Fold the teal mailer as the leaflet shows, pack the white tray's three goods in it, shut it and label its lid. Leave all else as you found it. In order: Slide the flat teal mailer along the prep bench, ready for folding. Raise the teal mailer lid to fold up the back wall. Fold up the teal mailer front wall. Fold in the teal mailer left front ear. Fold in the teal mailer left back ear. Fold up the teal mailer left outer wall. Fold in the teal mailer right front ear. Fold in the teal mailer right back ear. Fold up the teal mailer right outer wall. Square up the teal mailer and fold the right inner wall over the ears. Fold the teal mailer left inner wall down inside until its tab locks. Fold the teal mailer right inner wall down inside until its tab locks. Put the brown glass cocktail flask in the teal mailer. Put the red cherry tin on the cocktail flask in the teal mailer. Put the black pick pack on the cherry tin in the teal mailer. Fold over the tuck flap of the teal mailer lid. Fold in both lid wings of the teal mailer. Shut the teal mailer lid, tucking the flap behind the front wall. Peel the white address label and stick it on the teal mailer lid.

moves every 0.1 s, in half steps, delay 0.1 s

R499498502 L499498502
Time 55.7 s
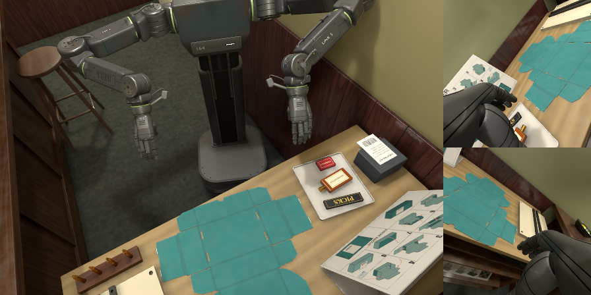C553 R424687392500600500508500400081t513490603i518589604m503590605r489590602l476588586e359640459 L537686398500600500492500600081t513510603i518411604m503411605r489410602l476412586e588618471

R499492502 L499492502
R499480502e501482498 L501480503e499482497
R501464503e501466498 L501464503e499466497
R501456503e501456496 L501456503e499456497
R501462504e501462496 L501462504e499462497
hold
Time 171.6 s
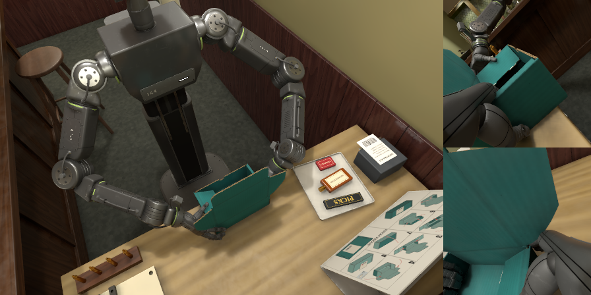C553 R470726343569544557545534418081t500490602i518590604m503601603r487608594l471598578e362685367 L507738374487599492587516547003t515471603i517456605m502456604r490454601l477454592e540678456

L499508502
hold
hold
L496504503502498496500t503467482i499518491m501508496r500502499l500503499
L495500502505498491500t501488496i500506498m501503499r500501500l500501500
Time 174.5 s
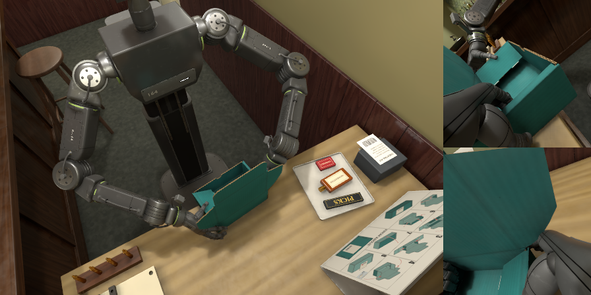C553 R471726343568546557546534418081t497487599i520589604m503601603r487608594l471598578e362685367 L506732376499600499584501554026t513480604i517442605m503441605r490441602l477439592e543673457

L488412523
L497432535
L507458542
L509480539
hold
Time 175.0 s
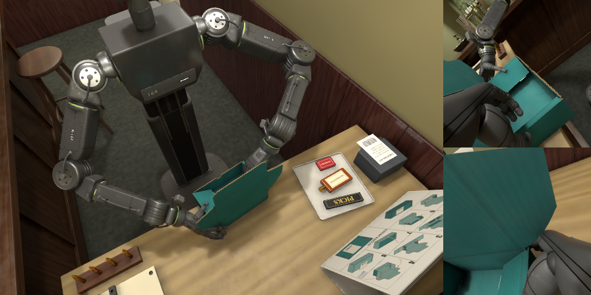C553 R471726343568546557546534418081t497487600i520589604m503601603r487608594l471598578e362685367 L505717381500600500583499556026t513480604i517442605m503441605r490441602l477439592e548665462

hold
hold
hold
L497502501
L496504500500498500500
L495512502
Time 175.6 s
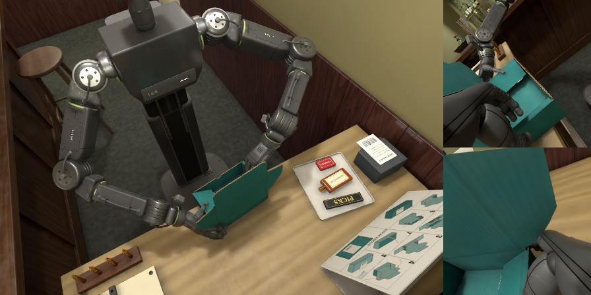C553 R471726343568546557546534418081t497487600i520589604m503601603r487608594l471598578e362685367 L506717384500600501583499556026t513480604i517442605m503441605r490441602l477439592e549664465

L497518501
L497522501
L497524501
L497524501
L497522501
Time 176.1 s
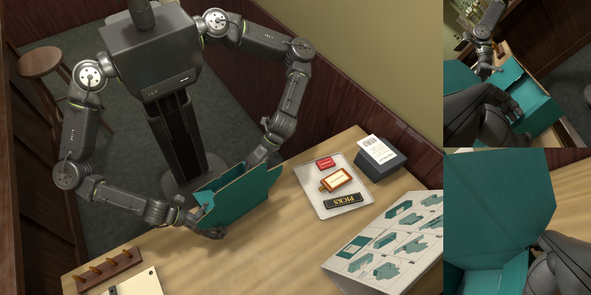C553 R471726343568546557546534418081t497487600i520589604m503601603r487608594l471598578e362685367 L506720384500600501582500557026t513480604i517442605m503441605r490441602l477439592e548665465

L499526502m500499502
L501530503m500498503
Lm500497504
Li500500501
hold
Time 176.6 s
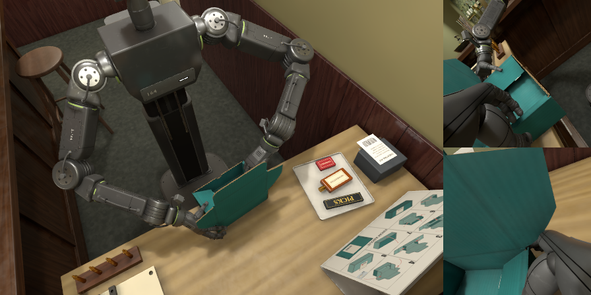C553 R471726344568546557546534418081t498488600i520589604m503601603r487608594l471598578e362685367 L505722384499600499583501556024t513480604i517442605m504445601r490441602l477439592e547666465

L506524506m500494506
Lm500493507
Lm499492508
Li500500499
L504518505m499491509
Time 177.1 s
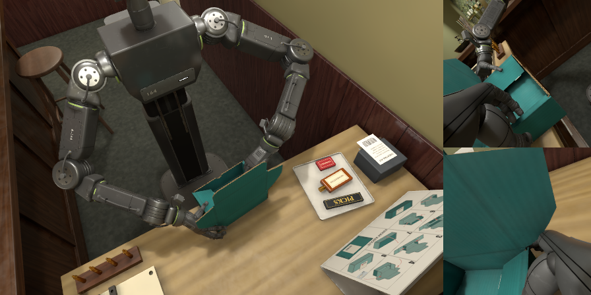C553 R471726344568546557546534418081t498488600i520589604m503601603r487608594l471598578e362685367 L505722384499600499583501556024t513480604i517441606m504445600r490441602l477439592e547667465

L504496505
L498474499
L474470477m500489508
R497506501496496498500 L445474450503502499500m500490505
R490502497506488501500 L421486432m500500499
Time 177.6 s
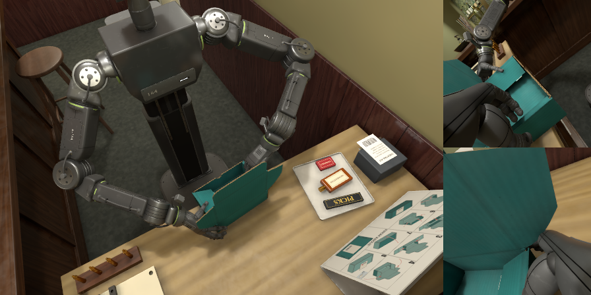C553 R471726343568546557546534418081t497486599i520589604m503601603r487608594l471598578e362685367 L505719383500600500582500557027t513480604i517441605m503438609r490441602l477439592e548666464

R486496492519478503500 L416504428m500505496e467524409
R483490486528470504500 L435542447e466530432
R481486481533464502500t485507496 L463576468498502499500m500503497
R476484473535464498500t488505496 L483600489
R468484467535464494500 L496606500
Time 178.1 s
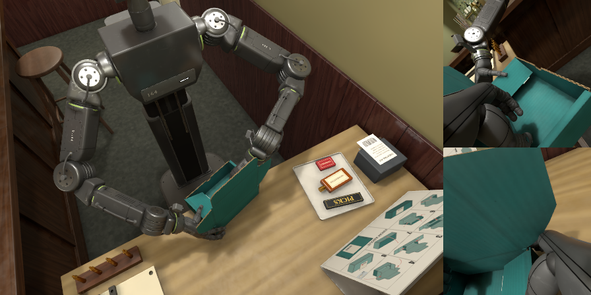C553 R469725342559539570554546429081t487491597i520589604m503601603r487608594l471598578e365683364 L492722372500600501583499556026t513480604i517441605m503441606r490441602l477439592e542671450

R446486453530470491500t490502495 L499592506t500503501
R425492441523476492500 L502572505t500505501
R411492441507484490500t494502497 L501542503
R408490451490486490500t497501498 Lt500501500
R423486470474488486500
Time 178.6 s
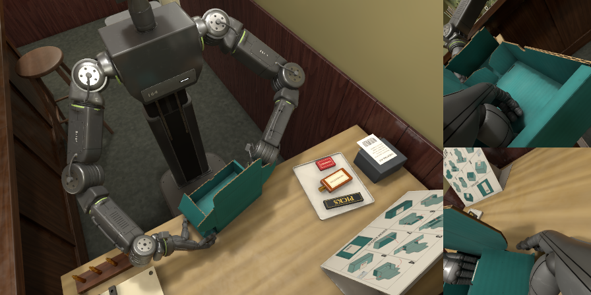C553 R458722333546523586567555450081t476493592i520589604m503601603r487608594l471598578e372682361 L491739371500600501584500555026t513480604i518441605m503441605r490441602l477439592e538678449

R443486487463486485500
R461486501457486483500 L500508504t500499500
R470486509455484482500 Lt501493499i500502500m500501500
R475486514453484482500 Lt501487497i500505499m500503499
R474484515453484482500e454494514 Lt502483496i500507499m500504499
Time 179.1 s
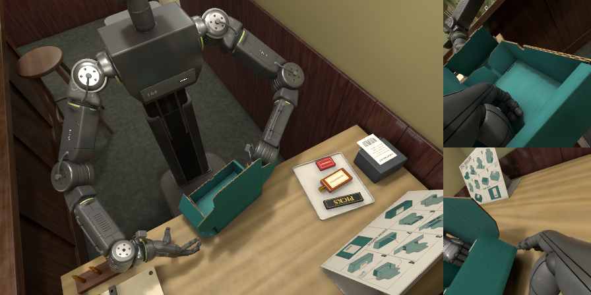C553 R446720330541538583576536446081t474494591i520589604m503601603r487608594l471598578e364680362 L491739371500600500583499555026t512480604i517441605m503441605r490441602l477439592e538678449

R475484516453484482500e454492514 Lt501487497
R475484516455484482500 Lt499509502i500498501m500498501
R476484519455484482500 Li501497501
R476484519455484482500 Lt499513503
R474486518454484480500 Li501497501m500498501
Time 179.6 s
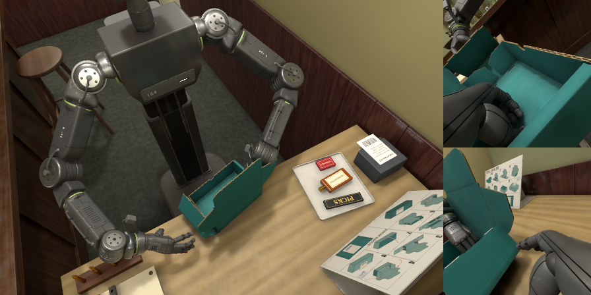C553 R441718332538558572585509448081t474494591i520589604m503601603r487608594l471598578e355679366 L491739371500600500583500555018t513474603i517443604m503443605r490441602l477439592e538678449

R474486518454484480500 Lt500506501i501497501m500498501
R474486515453484482500 Lt500507501m500498501
R475484516455484482500
R475486516455484482500 Lt500507501i501497501m500497501
R477486517458484482500 Li501496501
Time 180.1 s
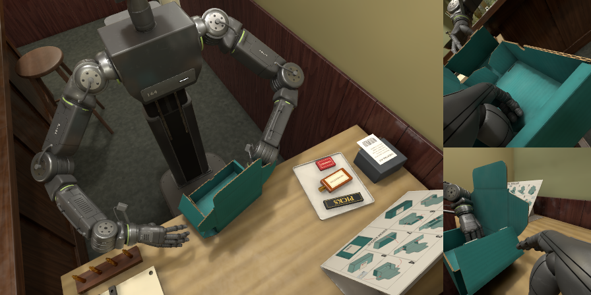C553 R436716334540573555589483459081t474494591i520589604m503601603r487608594l471598578e346678371 L491739371500600500583500555023t513478604i518442605m503443605r490441602l477439592e538678449

R482490513468488487500 Lt499506501
Lm500497501
Li500496501
hold
R501500503 Li500497501
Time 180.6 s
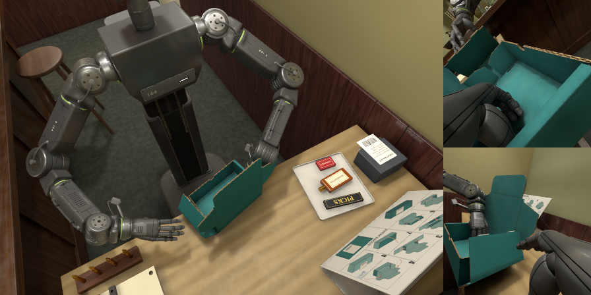C553 R433714336542580543590468470081t474494591i520589604m503601603r487608594l471598578e342678374 L491738371500600500583500555028t513482605i518441605m503441605r490441602l477439592e538678449

hold
Lt500500501i500498501
R504500502498498499500t519500510i498497501m500486503r502479508l503493505 L505510503
R513502505490492493500t539506514i498492501m500480503r502473508l505484511 L519510499501502498500t500499500m500499500
R525506504483484486500t536506512i498489501m500479502r502473506l505482511 L536510492501504498500i500499500
R535508507474476481500i499496500 L552510487500506500500t499499500m500501500
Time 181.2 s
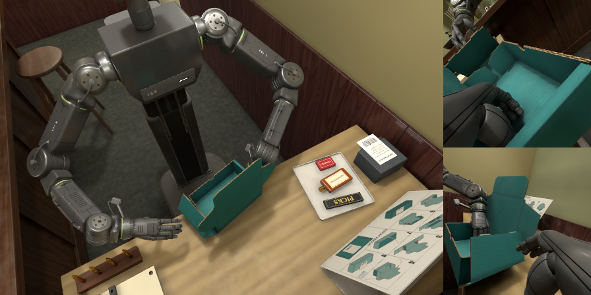C553 R433715336543580542590466473077t498495602i518583606m503586606r489587602l475587586e342679374 L492738371500600500584500555030t513482605i519439606m503439606r490441602l477439592e538678449

R540510506471472478500t507504501i500497500m500496500l501497502 L560510485500508500500t499499500i499502500m500502500
R542510507471472478500t502503501r500498500l500499500 L563510484501508498500t499498500i499504500
R542510507471472478500t501519501i500490501m500496500l500501500 L560510485501508498500t499499499i499505499
R541510508470472479500t500501500i500500499m500500499 L546510491t498499499i498506499
R541510508468472478500t501516499i500493500m500495499e546520491 L530510496i498507499
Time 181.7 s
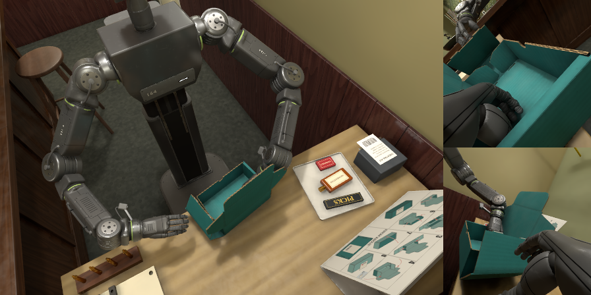C553 R441717337548581535587450497056t513508606i518574606m503577606r490578602l477579590e350685374 L501738368499600501586500550029t513481605i519437606m503441606r490441602l477439592e538677447

R541510508468472478500t500492499i500504499m500501500 L516508500499502497500i498507499
R541510508468472478500t500493499i500502500 Li499507499
R541510508469472477500 Lm500499500
R539510508471472478500
R528508506479480484500
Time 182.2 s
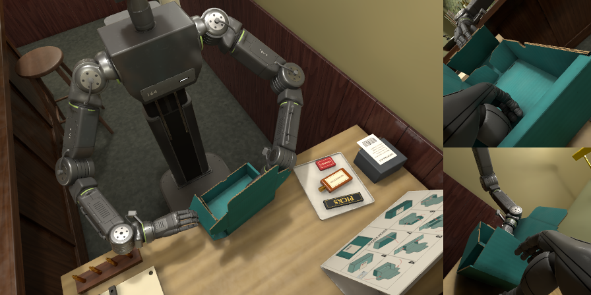C553 R449719338554580528576440524062t513503605i518577606m503577605r490578602l477579590e359689372 L504738367500600500587500549025t512480604i517441605m503442605r490441602l477439592e538676446

hold
Li500504499
hold
Li501504499
Li501502500
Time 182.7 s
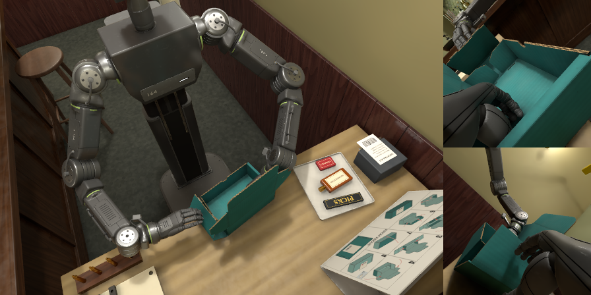C553 R451720338556579526571438534063t512502605i518577606m503578605r490578602l477579590e364690372 L504739367500600500587500549024t512479604i517444605m504441605r490441602l477439592e538676446

R505498503500498500500 Li501498501
R526498512502490496500e523494483 Li500497501
R550498520505480491500e548488469 Lt500501501i500496501
R569500528508472489500e570482458 Li500495501
R576500532509470487500e581480460 Lt500502501
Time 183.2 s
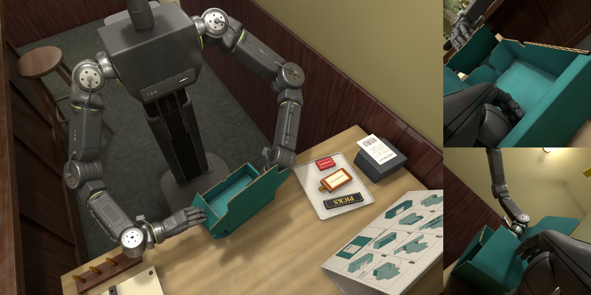C553 R456720340556577531567436537063t512502605i518577606m503578605r490578602l477579590e367690370 L504739367501600500587499549023t513479604i518445605m504441605r490441602l477439592e538676446

R571504534506476489500e573486469 Li500495501m499501501
R560510532503484495500 L503508504i500495501
R547516530494492506500 Lt499504501i500495501
R538518527486496517500 Lt499504500
R531518523479498527500m501499500 Li500495500
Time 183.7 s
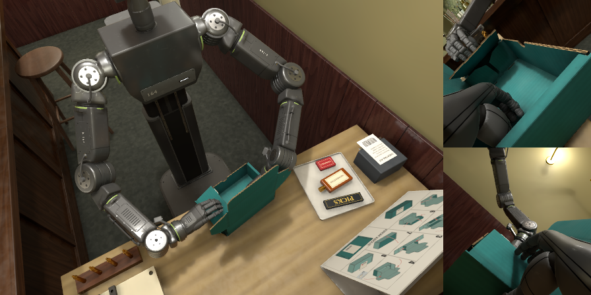C553 R468721346554574540560433544063t512502605i518577606m503578605r490578602l477579590e379688365 L504738367500600500587500549024t513478605i518442605m503441605r490441602l477439592e538676447

R524520520475500534500 Lt499505500
R517520514472500535500
R514520512471500537500
R511520508471500537500m499500500 Lm501500501
R510518507474500536500 Li500498501
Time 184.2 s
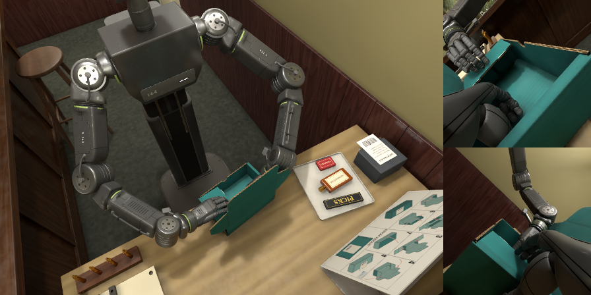C553 R471726349536590526572456554063t512501605i518577606m504577605r490578602l477579590e380685362 L504739367500600500587500549026t513479604i518440605m503442605r490441602l477439592e538676447

R506512506481502526500 Lt499505501
Li500499501m500499501
R502502501494500506500
Lm500499500
Ri500500499 Li500500501
